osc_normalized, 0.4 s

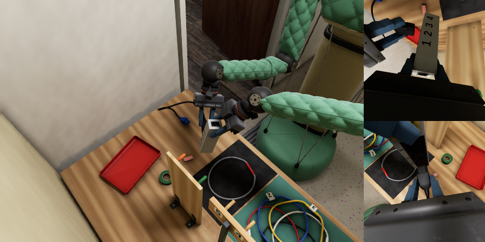R 757 -253 201, 56 31 -77, 67 -72 20, 29. L 802 -187 280, 52 -50 -69, 70 71 1, 44. Camera 1287 131 1170, -41 -40 -82, -65 76 -4

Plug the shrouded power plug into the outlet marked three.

[0.053, 0.028, -0.013, -0.011, -0.039, 0.015, 0.64, 0.000, 0.000, 0.000, 0.000, 0.000, 0.000, 0.38]
